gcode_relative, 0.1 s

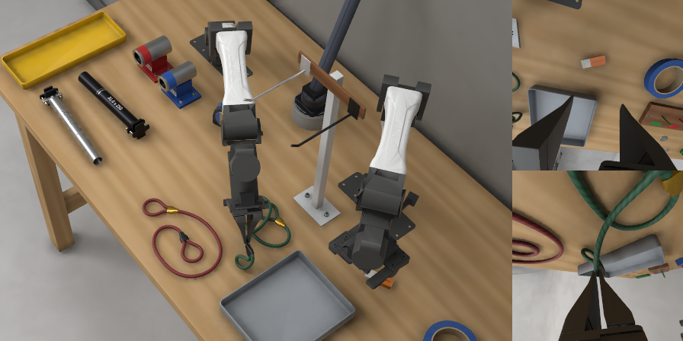R 384 225 67, 35 61 -71, -87 49 0, 6. L 232 466 139, 2 4 -100, -3 100 4, 75. Camera 1035 1000 1597, -40 -47 -79, -78 62 3

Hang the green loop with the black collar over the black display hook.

T1 G91 G1 X-1.4 Y-2.2 Z-11.6 A-0.6 B0.4 C0.0 S0.0
